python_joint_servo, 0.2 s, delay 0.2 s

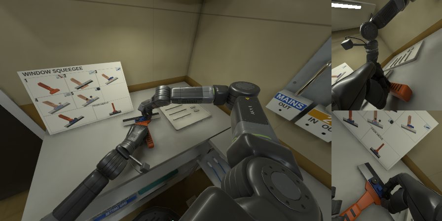R joints 98 64 -101 111 58 -55 53, 526 -286 834, 0 0 -100, 100 9 0, 17, tips 15 32 124, 23 61 124, 6 65 125, -10 41 64, -21 39 58. L joints 47 8 -70 104 10 -39 32, 420 -219 831, 32 -53 -79, -40 67 -62, 0, tips 21 -44 80, 17 -51 125, 6 -44 74, -10 -40 66, -22 -39 60. Torso joints 210. Base. Head -39 36. Camera 121 -56 1302, 55 -50 -67, -62 -78 8
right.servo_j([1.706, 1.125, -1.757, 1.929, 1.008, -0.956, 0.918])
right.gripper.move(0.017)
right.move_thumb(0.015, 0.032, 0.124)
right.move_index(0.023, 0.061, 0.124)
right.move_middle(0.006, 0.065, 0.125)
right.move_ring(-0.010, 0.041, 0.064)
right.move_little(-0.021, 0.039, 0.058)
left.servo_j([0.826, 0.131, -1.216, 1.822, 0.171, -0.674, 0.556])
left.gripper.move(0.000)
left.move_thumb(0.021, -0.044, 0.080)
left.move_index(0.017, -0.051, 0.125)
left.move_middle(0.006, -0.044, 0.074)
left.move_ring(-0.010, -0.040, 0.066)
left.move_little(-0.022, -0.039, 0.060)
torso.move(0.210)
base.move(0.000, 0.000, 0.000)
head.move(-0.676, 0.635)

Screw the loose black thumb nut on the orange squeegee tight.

right.servo_j([1.733, 1.072, -1.779, 1.959, 0.904, -1.130, 1.247])
right.gripper.move(0.000)
right.move_thumb(0.020, 0.074, 0.101)
right.move_index(0.020, 0.043, 0.117)
right.move_middle(0.005, 0.041, 0.113)
right.move_ring(-0.010, 0.041, 0.059)
right.move_little(-0.020, 0.039, 0.054)
left.servo_j([0.825, 0.132, -1.222, 1.809, 0.173, -0.684, 0.553])
left.move_thumb(0.022, -0.044, 0.080)
left.move_index(0.018, -0.044, 0.122)
left.move_middle(0.006, -0.044, 0.075)
torso.move(0.207)
